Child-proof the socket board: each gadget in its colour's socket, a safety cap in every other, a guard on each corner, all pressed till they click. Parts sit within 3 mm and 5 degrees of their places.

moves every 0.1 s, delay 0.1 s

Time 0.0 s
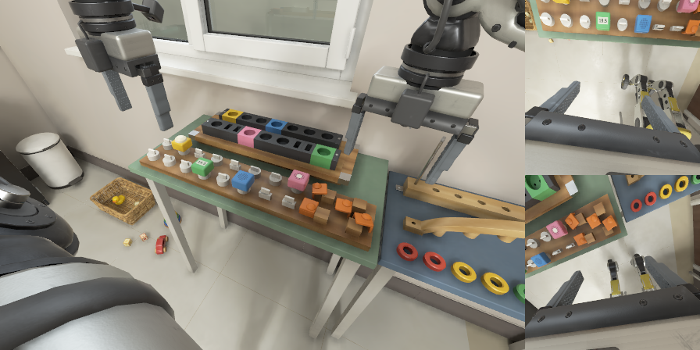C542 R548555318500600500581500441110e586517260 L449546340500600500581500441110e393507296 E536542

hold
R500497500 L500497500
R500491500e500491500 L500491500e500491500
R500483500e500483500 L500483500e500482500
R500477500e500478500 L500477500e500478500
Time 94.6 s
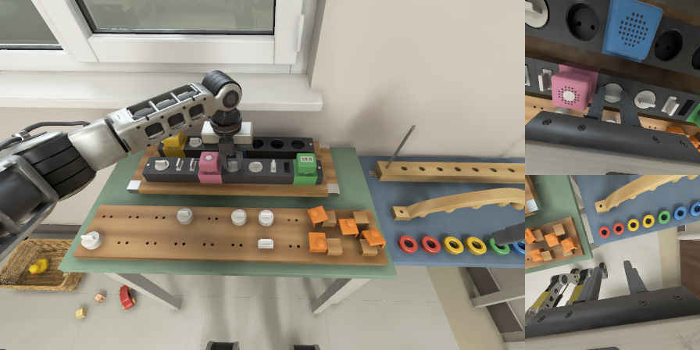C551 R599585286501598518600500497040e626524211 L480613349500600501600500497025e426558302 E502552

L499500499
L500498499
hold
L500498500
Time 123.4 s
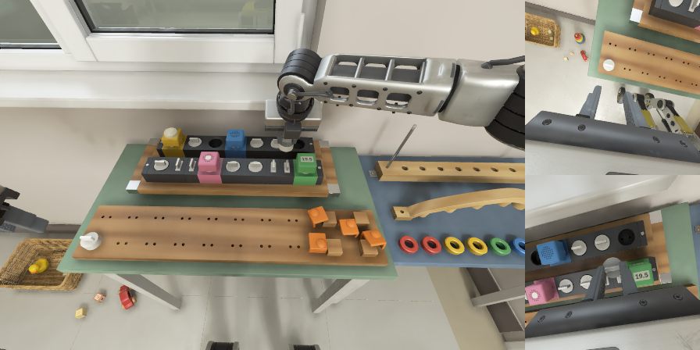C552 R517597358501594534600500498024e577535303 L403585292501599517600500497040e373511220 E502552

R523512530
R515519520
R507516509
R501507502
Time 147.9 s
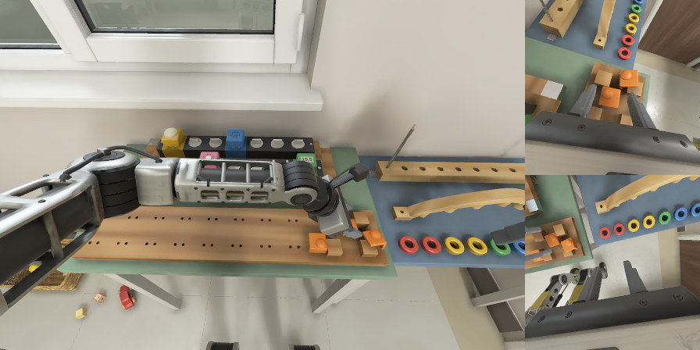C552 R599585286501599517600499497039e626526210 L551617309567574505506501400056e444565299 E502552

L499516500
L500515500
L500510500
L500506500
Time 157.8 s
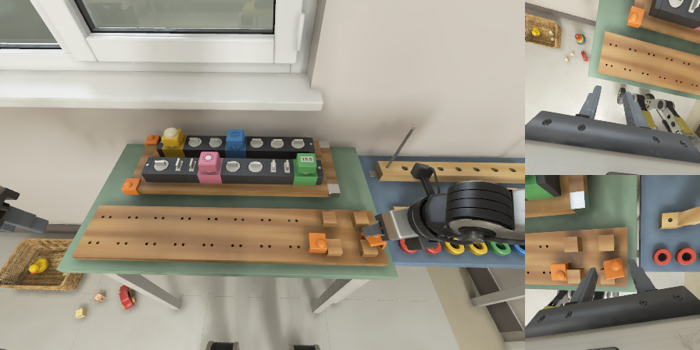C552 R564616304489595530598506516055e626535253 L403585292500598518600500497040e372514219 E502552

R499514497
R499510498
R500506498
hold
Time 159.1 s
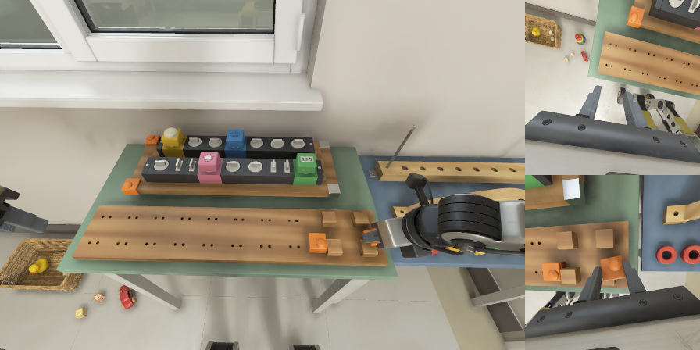C552 R563619302489595530598506516038e626536253 L403585292500598518600500497040e372514219 E502552

R493481538504503499500
R491491549505503499500
R490498553505503499500
R490501554505504499500
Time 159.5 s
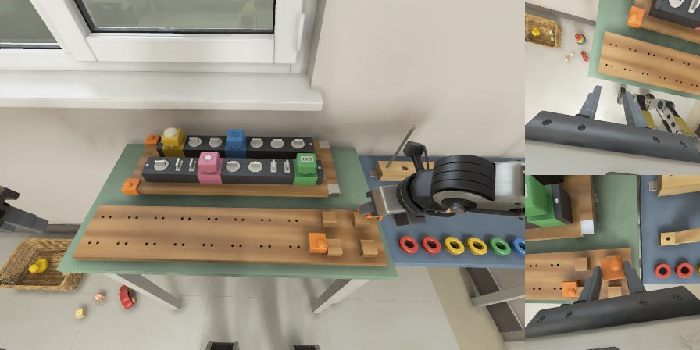C552 R561611317492593535599504513038e623536261 L403585292500598518600500497040e372514219 E502552

R490501553506504499500e479503534
R491501553506504499500
R491501554506504500500
R490502553505504500500
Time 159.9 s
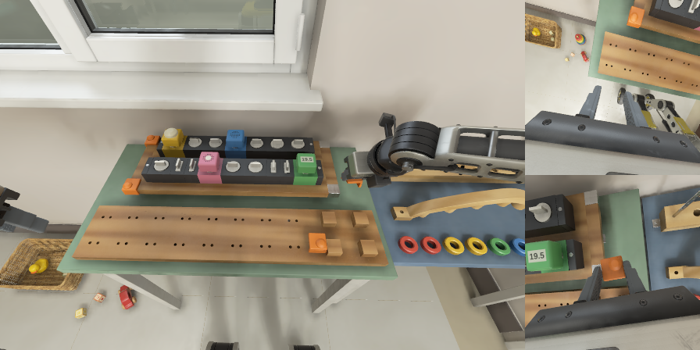C552 R556611341496590543600502507038e613538277 L403585292500598518600500497040e372514219 E502552

R490502553505503499500
R491502553506503499500
R491502552506504499500
R492505544505504499500
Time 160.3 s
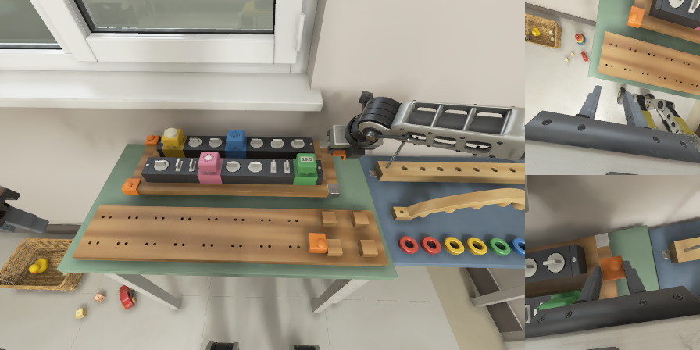C552 R552612365499587550600501501038e601541289 L403585292500598518600500497040e372514219 E502552

R494508534504502499500
R498507519
R500505505
R501504500
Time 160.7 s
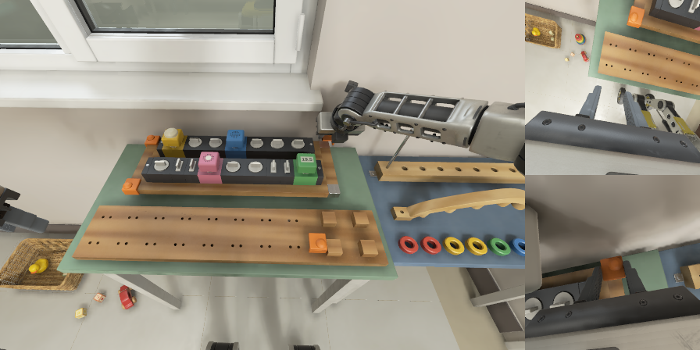C552 R549615380502584554600500498038e589544296 L403585292500598518600500497040e372514219 E502552

hold
hold
R500500499
hold
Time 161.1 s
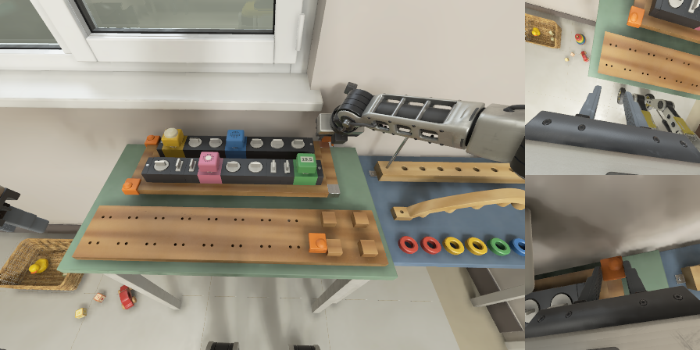C552 R549616380501584554600500498038e589545296 L403585292500598518600500497040e372514219 E502552

hold
R500507500
R499513500501501501500
R498513498
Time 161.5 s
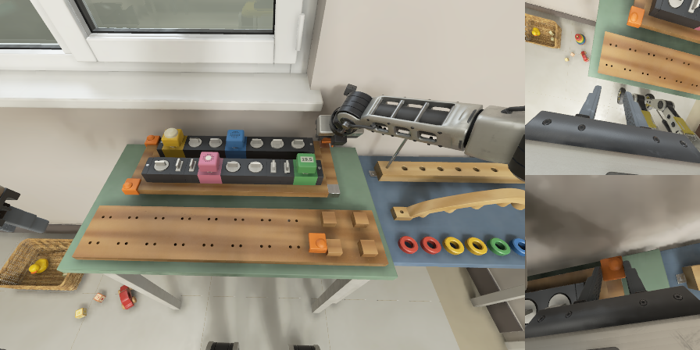C552 R549618380502584555600500498038e589545296 L403585292500598518600500497040e372514219 E502552

R496509496
R497508497
R499511499
R499519499
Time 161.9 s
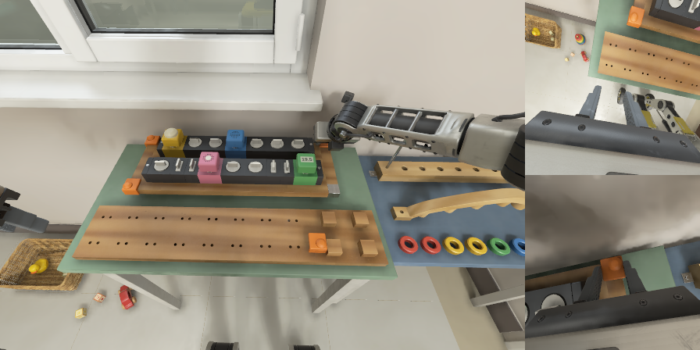C552 R549621380501583556600500497038e588548296 L403585292500598518600500497040e372515219 E502552

R500527499
R500528498498499500500
R500525498
R500512499
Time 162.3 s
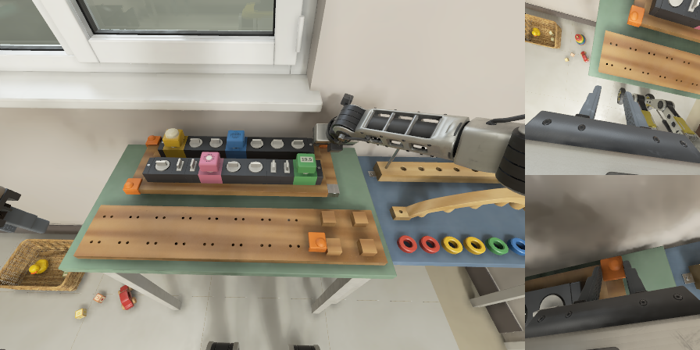C551 R549621381502581558600500496038e587549297 L403585292500598518600500497040e372515220 E502552

R501500499
R500497500
R500496500
hold
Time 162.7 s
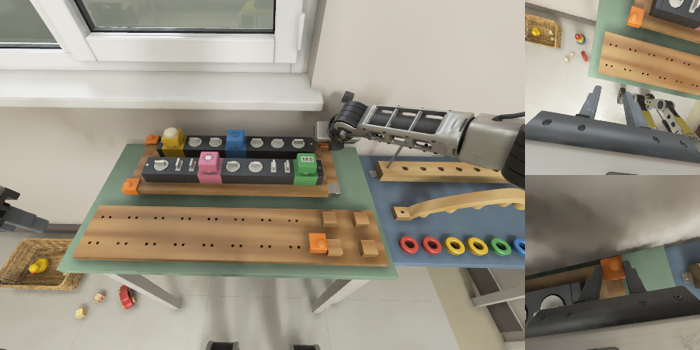C552 R549621379502583555600500497038e588548295 L403585292500598518600500497040e372514219 E502552

hold
R500496500500499500510
R500496500500499500508
R500497498
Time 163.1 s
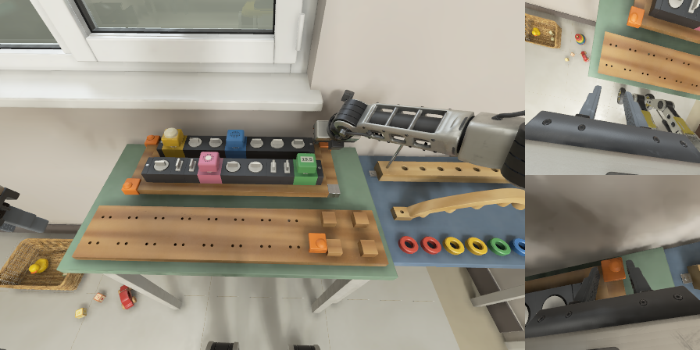C552 R549620380502583556600500497048e588547296 L403585292500598518600500497040e372514219 E502552

R500488499
R500477497499502501500
R500477482497510503500
R499484465494519506500
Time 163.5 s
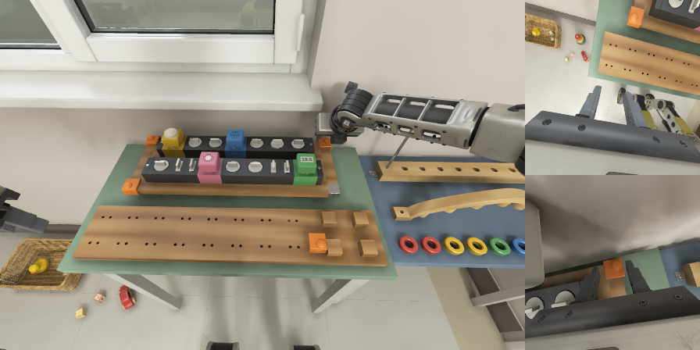C552 R549613378503584555600501494046e590544295 L403585292500598518600500497040e372514219 E502552

R498493453492526508500
R498498446491531509510
R497500443491533510500
R496501442490533510500
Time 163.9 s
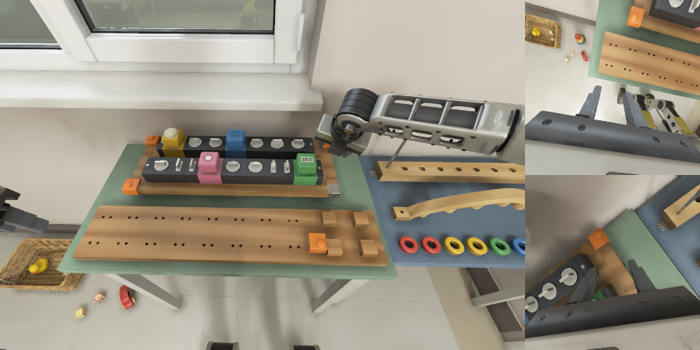C552 R548609357511590541588510454056e597543292 L403585292500598518600500497040e372514219 E502552

R496501442490532510500e511503491
R496501442490532510500
R495501441490533510500
R495500441490533510500
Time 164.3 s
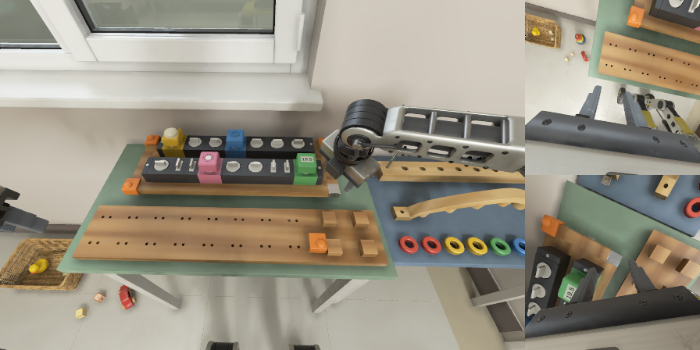C552 R546609331512597522554512417056e602544287 L403585292500598518600500497040e372514219 E502552

R494500442490532510500
R492501444490531509500
R484507454491526508500
R476513468493519506500
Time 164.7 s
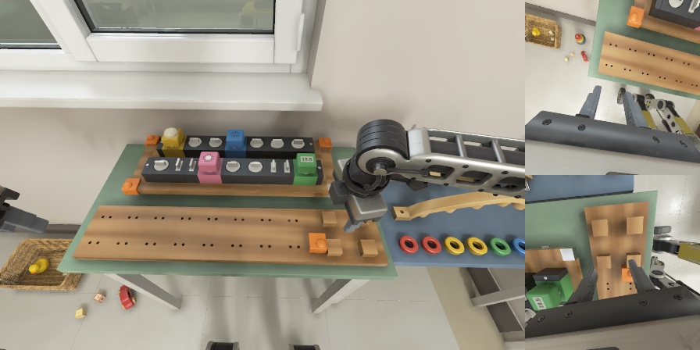C552 R542609307504600505509504400056e608548280 L403585292500598518600500497040e372514219 E502552

R473519483496510503500
R475521495
R485515500
R495507500
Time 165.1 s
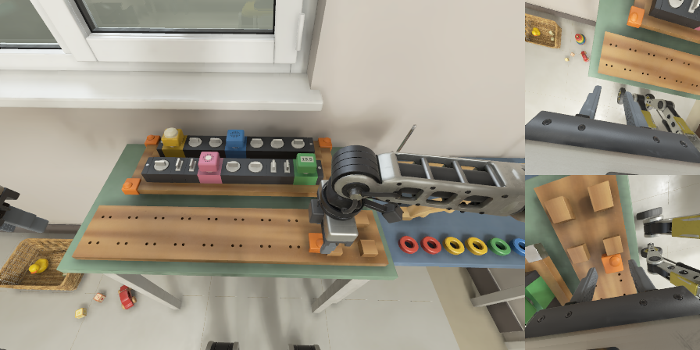C552 R532617300501600499496499400056e602555282 L403585292500598518600500497040e372514219 E502552

hold
R500501500
hold
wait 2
R500507501
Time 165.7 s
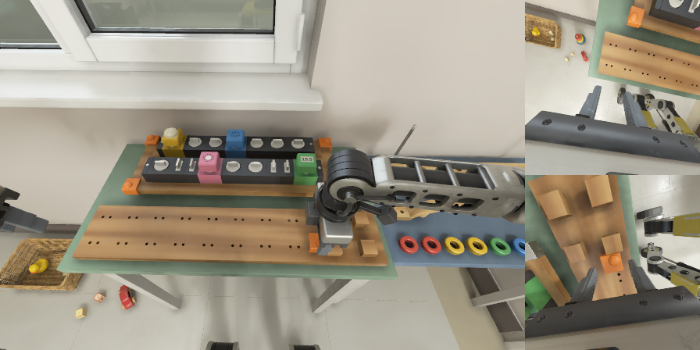C552 R531618300500600499496499400056e601557283 L403585292500598518600500497040e372514219 E502552

R500515501501500500500
R501515500
R500510500
R500505500
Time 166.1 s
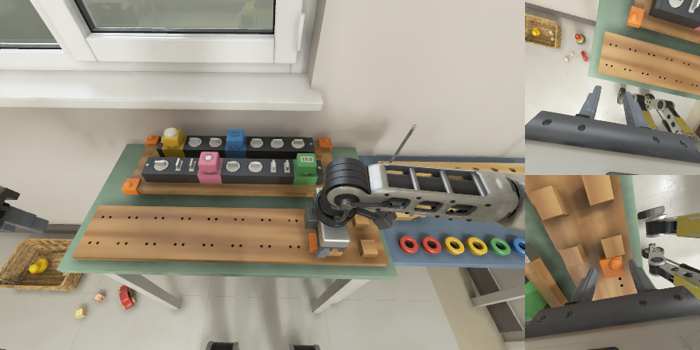C552 R531623301500600500496500400056e600558282 L403585292500598518600500497040e372514219 E502552

R500502500
hold
R500500500500500500460
R500500500500500500460
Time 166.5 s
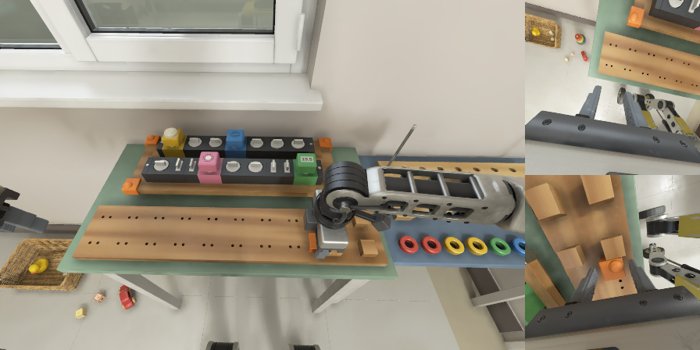C552 R531624301500600500496500400056e600559282 L403585292500598518600500497040e372514219 E502552

R500500500500500500460
R500500500500500500490
R500498500500500500490
R500488501500500500490
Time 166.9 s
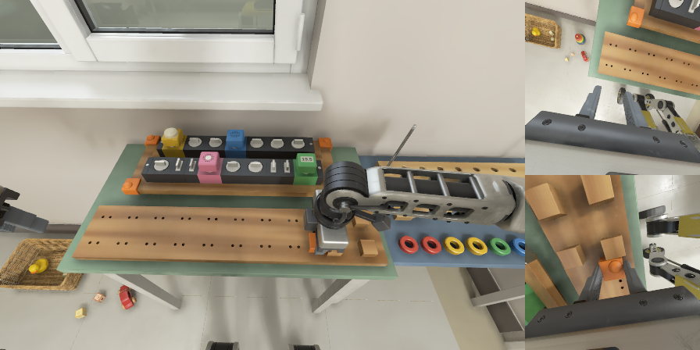C552 R531624301500600500496500400038e600559282 L403585292500598518600500497040e372514219 E502552

R502478504
R509478518
R517484533
R520491541
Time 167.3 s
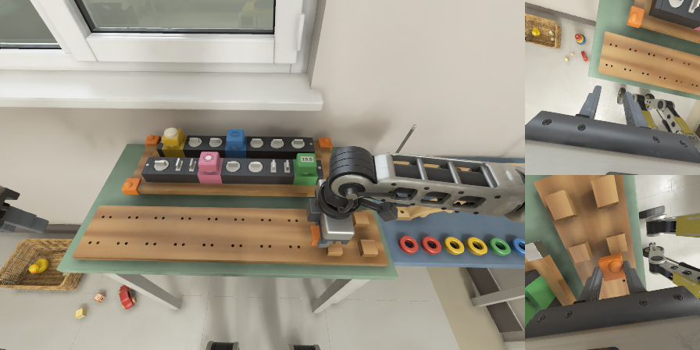C552 R533617304500600500496500400038e602555283 L403585292500598518600500497040e372514219 E502552

R521496544500499500500
R522498544
R521498543
R517502537
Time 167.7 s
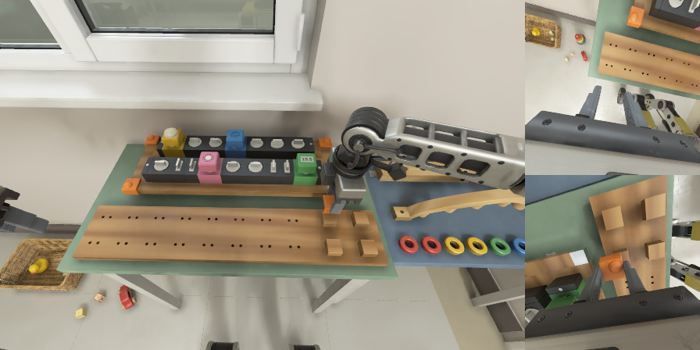C552 R542614323500600500497500400038e602551284 L403585292500598518600500497040e372514219 E502552

R513506528
R508506515501499500500
R502504505
R500503500500500500500
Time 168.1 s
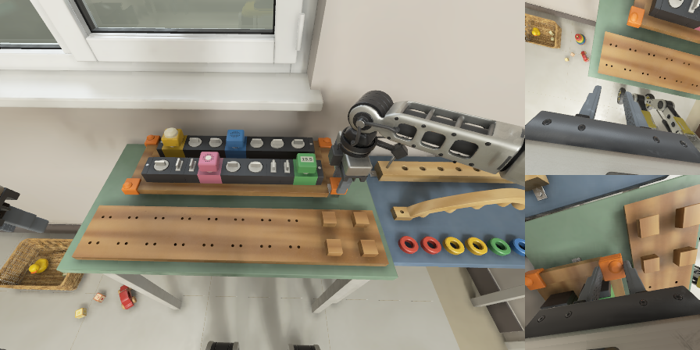C552 R548616335500600500497500400038e600550286 L403585292500598518600500497040e372514219 E502552

hold
hold
hold
R500507499
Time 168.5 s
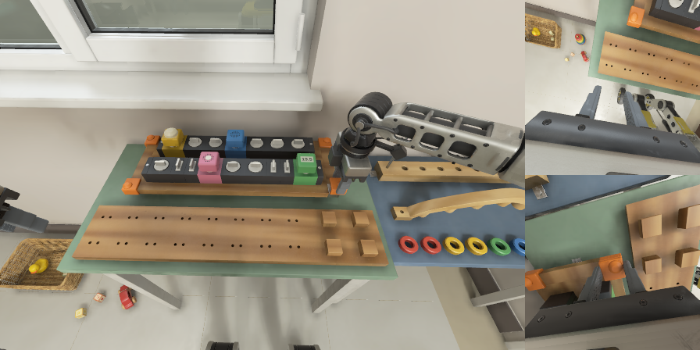C552 R548617336500600500497500400038e600551286 L403585292500598518600500497040e372514219 E502552

R499513500
R498512502501500499500
R496508504
R498508502
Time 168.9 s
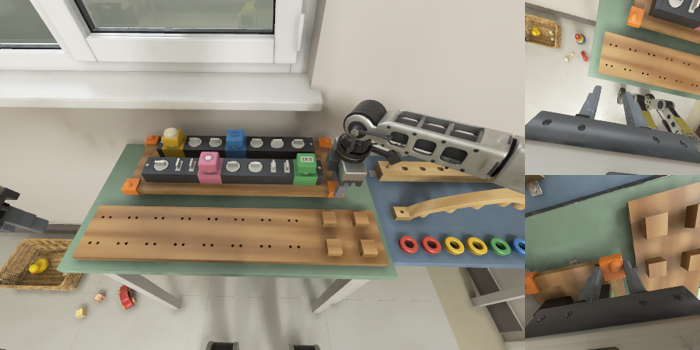C552 R548621336501600501497501400038e599552286 L403585292500598518600500497040e372514219 E502552

R499510500
R499516500e497503501
R499521500
R499522500
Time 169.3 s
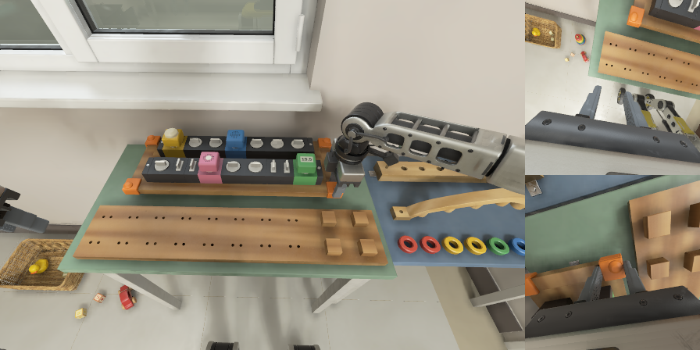C551 R548622337501600501497501400038e598553288 L403585292500598518600500497040e372515220 E502552

R499520500
R500509499 L501501503
R500499499
R500497499
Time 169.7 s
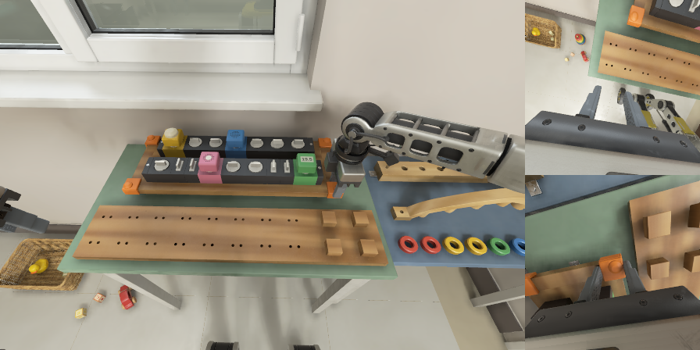C552 R548622336501600501497501400038e598552287 L403585292500598518600500497040e372514219 E502552

hold
hold
hold
R500496499500500501510
R500496499500500501508
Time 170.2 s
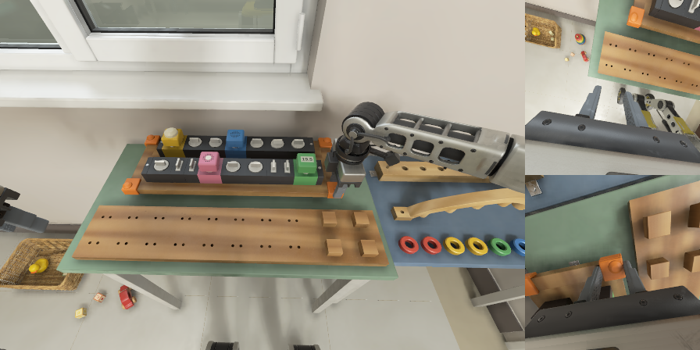C552 R548622336501600501497501400038e598552287 L403585292500598518600500497040e372514219 E502552

hold
hold
R500499501
R501489500
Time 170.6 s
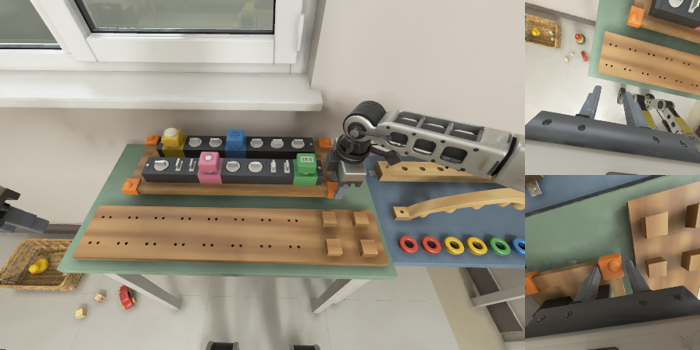C552 R548621336501600501497501400046e599552287 L403585292500598518600500497040e372514219 E502552

R503478498
R511470494
R519466489
R524464486
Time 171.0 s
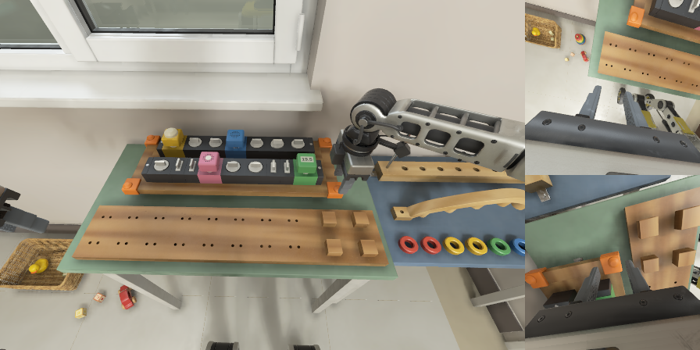C552 R550613335500600501497501400046e602548285 L403585292500598518600500497040e372514219 E502552

R525464485499500500500
R525465486
R524467487
R519473489
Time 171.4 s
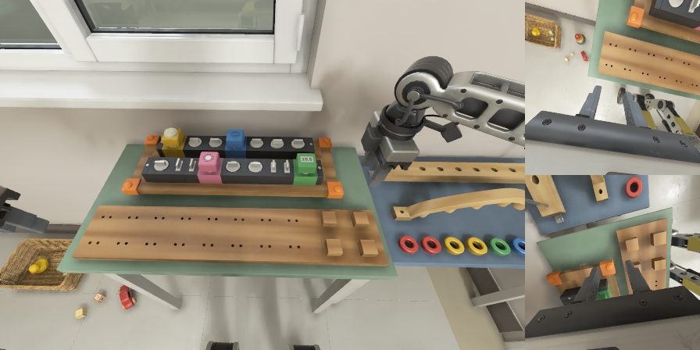C552 R561596328500600501497501400046e612540278 L403585292500598518600500497040e372514219 E502552

R513481492
R507490496
hold
hold
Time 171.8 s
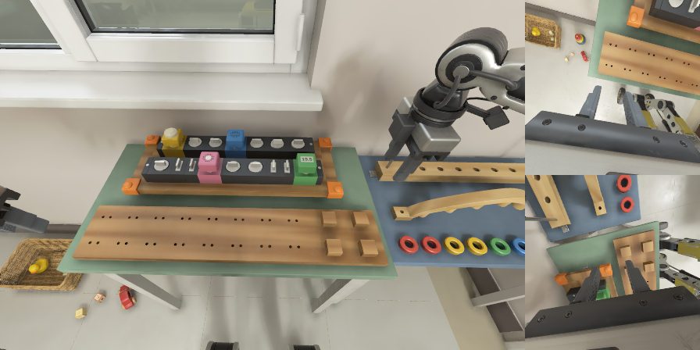C552 R567588325500600500497500400046e617536272 L403585292500598518600500497040e372514219 E502552

hold
hold
hold
hold
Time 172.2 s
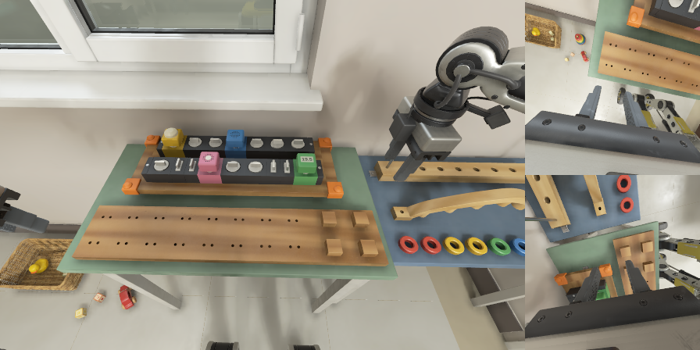C552 R567588325500600500497500400046e617536273 L403585292500598518600500497040e372514219 E502552

hold
hold
hold
hold
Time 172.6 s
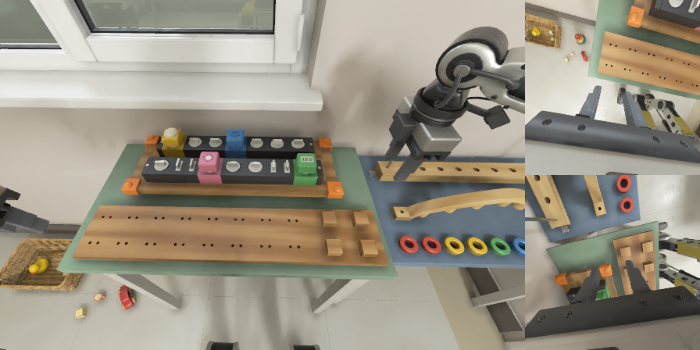C552 R567588325500600500497500400046e617536273 L403585292500598518600500497040e372514219 E502552

done
